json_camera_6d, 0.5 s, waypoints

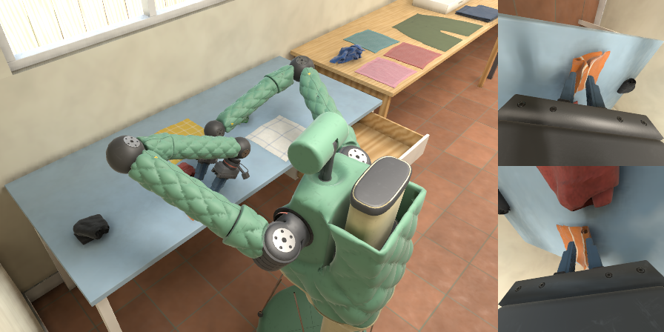R -213 46 1717, -33 93 16, 58 7 81, 20. L -141 97 1660, -50 81 30, -60 -8 -79, 20. Base. Camera 2031, -1 -75 -66
{"right": {"position": [-0.213, 0.046, 1.717], "rotation": [-0.747, -0.359, 0.560, 0.578, 0.066, 0.813], "gripper": 0.020}, "left": {"position": [-0.141, 0.097, 1.660], "rotation": [0.622, 0.577, -0.529, -0.601, -0.080, -0.795], "gripper": 0.020}, "base": [0.000, 0.000, 0.000]}

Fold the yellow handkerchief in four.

{"right": {"position": [-0.210, 0.015, 1.720], "rotation": [-0.757, -0.390, 0.525, 0.585, -0.047, 0.810], "gripper": 0.024}, "left": {"position": [-0.138, 0.072, 1.657], "rotation": [0.619, 0.547, -0.564, -0.670, -0.006, -0.742], "gripper": 0.024}, "base": [0.000, 0.000, 0.000]}
